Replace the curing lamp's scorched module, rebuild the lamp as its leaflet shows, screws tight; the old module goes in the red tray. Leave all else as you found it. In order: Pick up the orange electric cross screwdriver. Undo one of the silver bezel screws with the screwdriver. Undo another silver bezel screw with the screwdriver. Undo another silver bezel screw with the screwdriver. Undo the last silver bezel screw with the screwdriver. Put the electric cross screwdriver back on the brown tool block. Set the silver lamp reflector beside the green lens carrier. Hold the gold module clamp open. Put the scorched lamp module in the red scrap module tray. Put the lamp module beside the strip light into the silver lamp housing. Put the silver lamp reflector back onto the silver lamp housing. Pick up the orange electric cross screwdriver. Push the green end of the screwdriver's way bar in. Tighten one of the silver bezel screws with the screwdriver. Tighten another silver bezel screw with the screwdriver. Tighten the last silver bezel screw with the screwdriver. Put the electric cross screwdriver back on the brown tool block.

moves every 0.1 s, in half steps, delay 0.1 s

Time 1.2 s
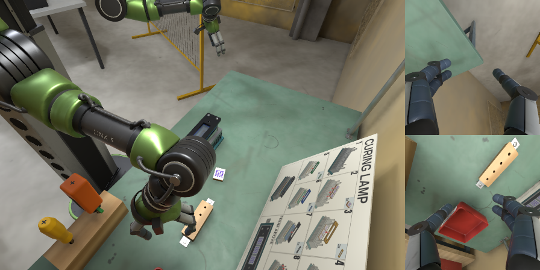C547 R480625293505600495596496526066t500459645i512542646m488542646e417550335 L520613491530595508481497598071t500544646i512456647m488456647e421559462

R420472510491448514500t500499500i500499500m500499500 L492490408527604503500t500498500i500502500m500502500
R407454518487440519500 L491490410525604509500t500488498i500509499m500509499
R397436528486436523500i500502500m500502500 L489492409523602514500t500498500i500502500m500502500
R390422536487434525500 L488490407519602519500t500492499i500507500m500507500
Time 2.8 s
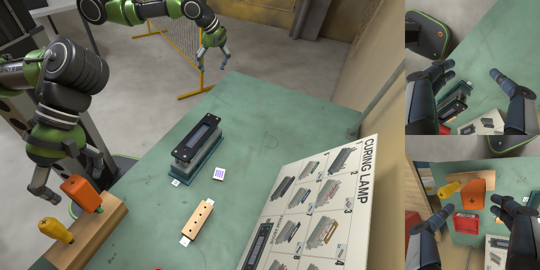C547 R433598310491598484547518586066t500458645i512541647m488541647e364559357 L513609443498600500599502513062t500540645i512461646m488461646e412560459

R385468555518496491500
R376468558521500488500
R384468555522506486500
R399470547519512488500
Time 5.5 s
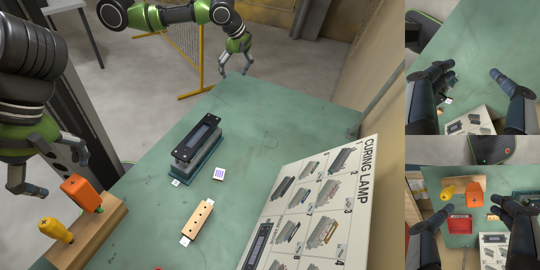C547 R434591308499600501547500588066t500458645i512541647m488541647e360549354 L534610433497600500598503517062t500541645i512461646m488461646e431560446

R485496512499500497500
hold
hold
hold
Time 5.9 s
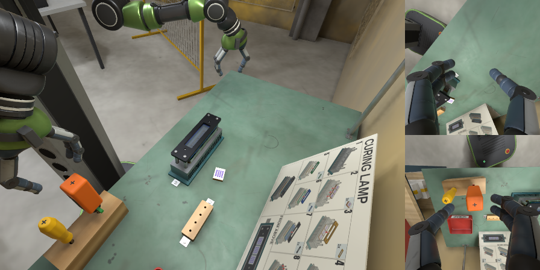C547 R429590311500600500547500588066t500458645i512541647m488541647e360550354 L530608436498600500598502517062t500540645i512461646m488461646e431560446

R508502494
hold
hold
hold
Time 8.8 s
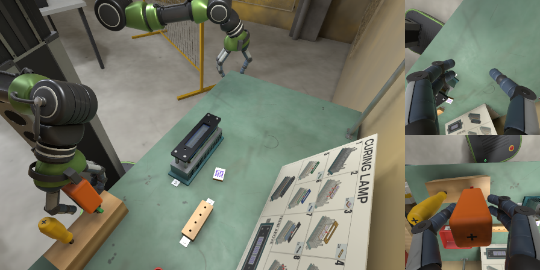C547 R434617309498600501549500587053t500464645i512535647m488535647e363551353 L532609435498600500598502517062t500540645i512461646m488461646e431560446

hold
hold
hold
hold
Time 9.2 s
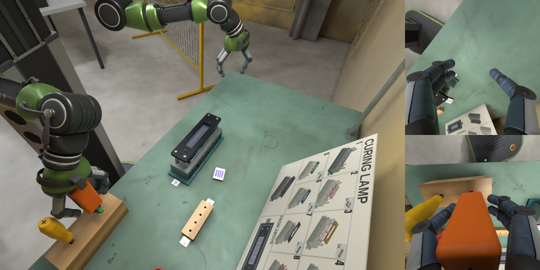C547 R434621310499600501549500587053t500464645i512535647m488535647e363551352 L532609435498600500598502517062t500541645i512461646m488461646e431560446

Rt500504500i500496500m500496500
Rt500505500i500495500m500495500
Ri500495500m500495500
Rt500505500i500495500m500495500
Rt500505500i500495500m500495500
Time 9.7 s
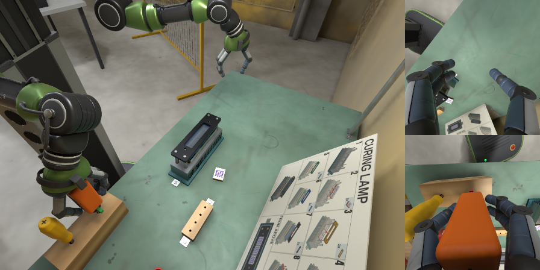C547 R434621310499600501549500587044t500469645i512530647m488530647e363551352 L532609435498600500598502517062t500541645i512461646m488461646e431560446

Rt500505500i500495500m500495500
Rt500501500i500499500m500499500
Rt500508498i500494499m500494499
Rt500517494i500487496m500487496
Rt500524491i500481494m500481494
hold
R498498499i500481494m500481494
hold
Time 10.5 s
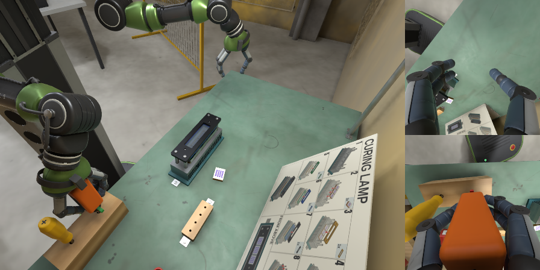C547 R434621310499600501549500587036t500474644i512527646m488527646e363551352 L532609435498600500598502517062t500540645i512461646m488461646e431560446

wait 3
R498496499
hold
hold
R498470499
R500442500
R497410501
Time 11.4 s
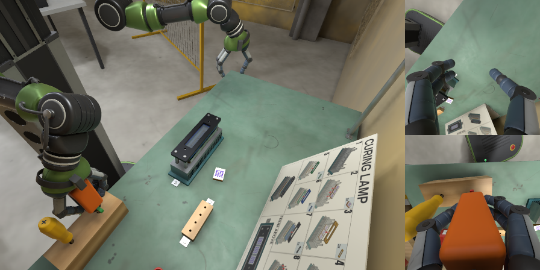C547 R434619309499600501549500587036t500474644i512527646m488527646e362551353 L532609435498600500598502517062t500541645i512461646m488461646e431560446

R499390502
R501384504
R504390506500498500500
R516412514500488500500
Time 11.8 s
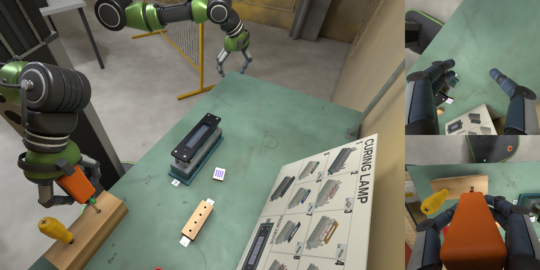C547 R434603310499600501548500587036t500474644i512527646m488527646e362551352 L532609435498600500598502517062t500541645i512461646m488461646e431560446

R530438523500474500500
R549460536502454501500
R560474546502438501500
R565480550502426501500
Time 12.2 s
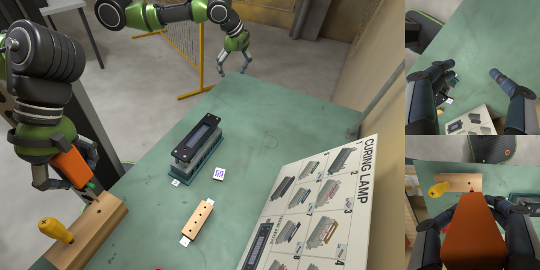C547 R438594312499600500539500592036t500474644i512527646m488527646e363552348 L532609435498600500598502517062t500541645i512461646m488461646e431560446

R565484550501422498500
R561484549501420498500
R559486548501420498500
R559486548503418499500
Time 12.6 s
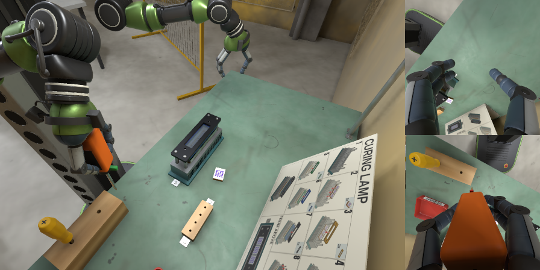C547 R450591321498600500494500600036t500474644i512527646m488527646e365553339 L532609435498600500598502517062t500541645i512461646m488461646e431560446

R560484546503418499500
R563484550503418499500
R571482552501422498500
R584480563501430498500
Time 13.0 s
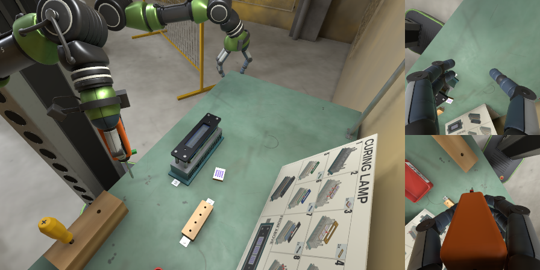C547 R459589328497600500452499588036t500474644i512527646m488527646e370555336 L532609435498600500598502517062t500541645i512461646m488461646e431560446

R598478572501442496500
R609476582501462498500
R612474586
R603476580
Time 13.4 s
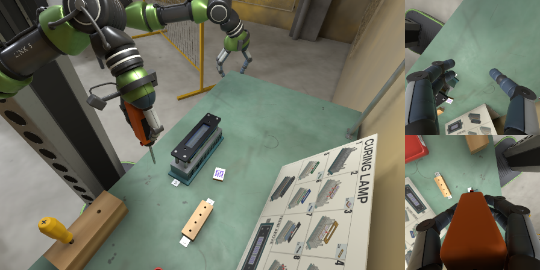C547 R475587339498600499428499570036t500474644i512527646m488527646e386559336 L532609435498600500598502517062t500540645i512461646m488461646e431560446

R585478566503498499500
R554484544
hold
hold
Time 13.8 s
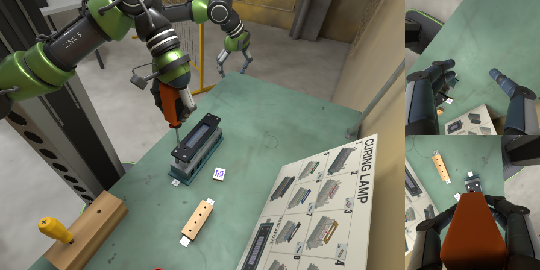C547 R488584349498600500427499568036t500474644i512527646m488527646e399560338 L532609435498600500598502517062t500541645i512461646m488461646e431560446

hold
hold
hold
hold
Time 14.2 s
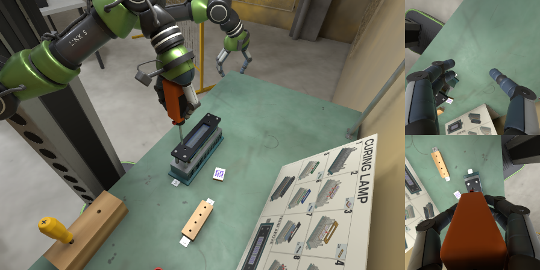C547 R488584350499600500427499568036t500474644i512527646m488527646e400560339 L532609435498600500598502517062t500540645i512461646m488461646e431560446

hold
R490508503501500498500
R481520506
R474530508503502497500
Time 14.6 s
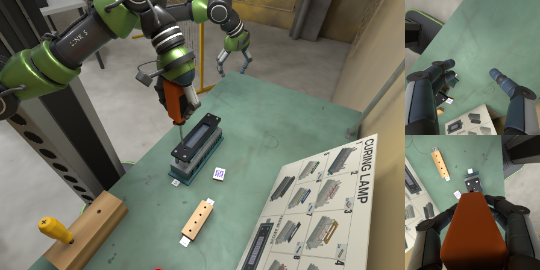C547 R488584350499600501427499568036t500474644i512527646m488527646e398560338 L532609435498600500598502517062t500540645i512461646m488461646e431560446

R474536508503502497500
R479534505
R486532504
R492522504
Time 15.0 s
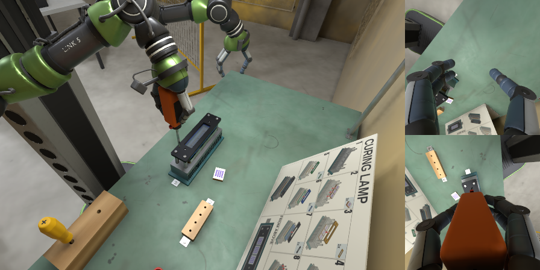C547 R485590351500600502428499569036t500474644i512527646m488527646e393560336 L532609435498600500598502517062t500540645i512461646m488461646e431560446

hold
hold
hold
hold
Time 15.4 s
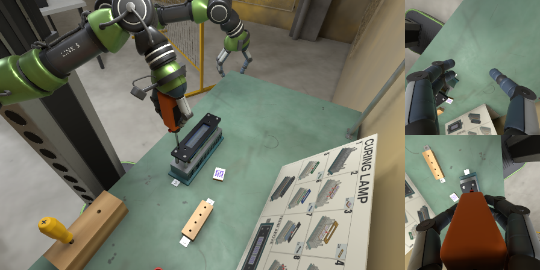C547 R484592352500600502427499569036t500474644i512527646m488527646e392560336 L532609435498600500598502517062t500541645i512461646m488461646e431560446

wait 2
R491496497
R486496493
hold
R489496496
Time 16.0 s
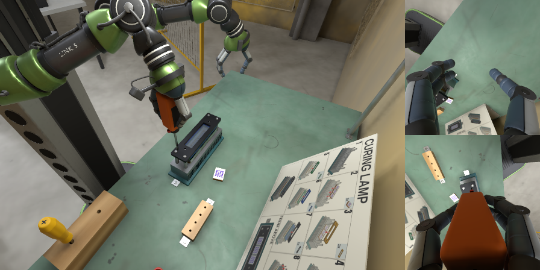C547 R483592351500600502428499569036t500474644i512527646m488527646e391560336 L532609435498600500598502517062t500541645i512461646m488461646e431560446

hold
hold
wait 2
Rt500521493
hold
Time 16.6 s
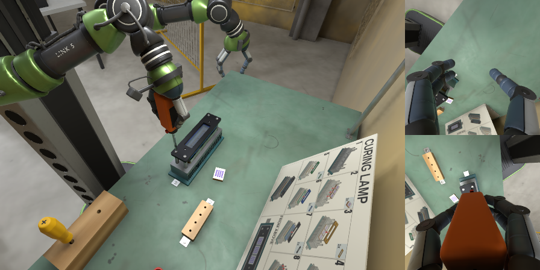C547 R482592351500600502427499569036t500474644i512527646m488527646e390560335 L532609435498600500598502517062t500541645i512461646m488461646e431560446

hold
R498494499
hold
R498498499
R497504501
R497512501
R497518501
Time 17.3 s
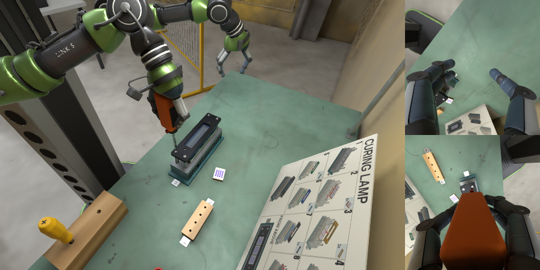C547 R482593351500600502428499569036t500474644i512527646m488527646e390560335 L532609435498600500598502517062t500541645i512461646m488461646e431560446

hold
R496516499
hold
hold
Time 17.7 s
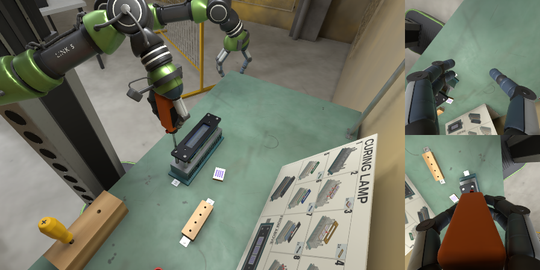C547 R482593351501600502428499569036t500474644i512526646m488526646e390560335 L532609435498600500598502517062t500540645i512461646m488461646e431560446

Rt500523492i500482495m500482495
hold
hold
R494514500
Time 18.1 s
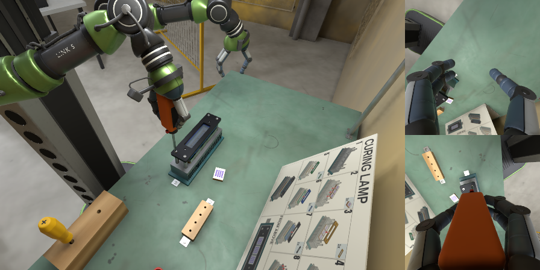C547 R483593351501600502428499569036t500474644i512527645m488527646e390560335 L532609435498600500598502517062t500541645i512461646m488461646e431560446

R494514500
hold
R496514499
R496512499
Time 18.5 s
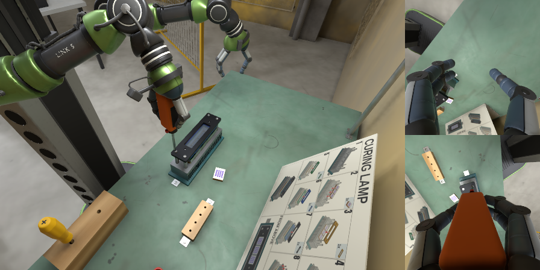C547 R483593351501600502428500569036t500474644i512527645m488527646e391560335 L532609435498600500598502517062t500541645i512461646m488461646e431560446

hold
hold
hold
hold
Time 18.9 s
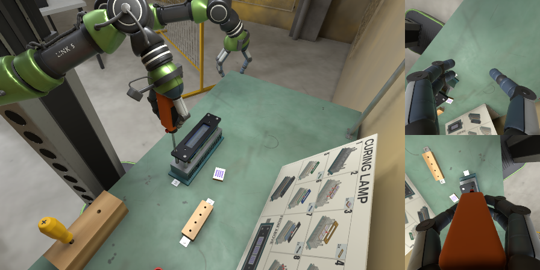C547 R483592351501600502428499569036t500474644i512527645m488527646e391560336 L532609435498600500598502517062t500541645i512461646m488461646e431560446

hold
hold
hold
hold
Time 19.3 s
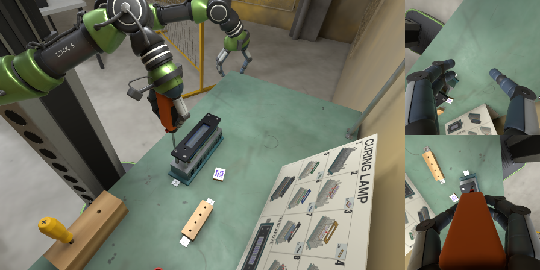C547 R483592351501600502428499569036t500474644i512527645m488527646e391560336 L532609435498600500598502517062t500540645i512461646m488461646e431560446

R494514500
hold
R496514499
R496514499
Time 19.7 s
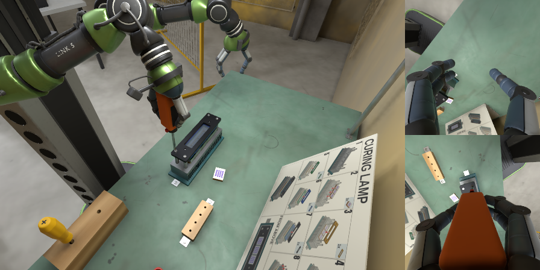C547 R483592351501600502428499569036t500474644i512527645m488527646e391560336 L532609435498600500598502517062t500541645i512461646m488461646e431560446

R494514498
R494512498
hold
hold
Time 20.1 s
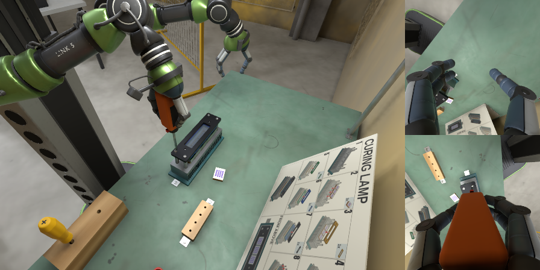C547 R483592351501600502428500569036t500474644i512527646m488527646e391560335 L532609435498600500598502517062t500541645i512461646m488461646e431560446

R494514500
hold
hold
hold
